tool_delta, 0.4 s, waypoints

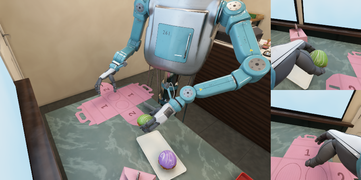R -150 558 756, 12 83 -54, -93 -9 -35, 78, tips 15 0 124, 21 93 125, 4 93 126. L 66 543 509, -65 71 26, 37 0 93, 64, tips 15 -8 124, 21 -89 125, 4 -86 125. Base. Camera 641, 2 58 81, 100 -3 0

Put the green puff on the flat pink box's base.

R523574522507474491499t500500500i500500500m500500500 L556559557495501504497t500498500i500501500m500500500 B500500500
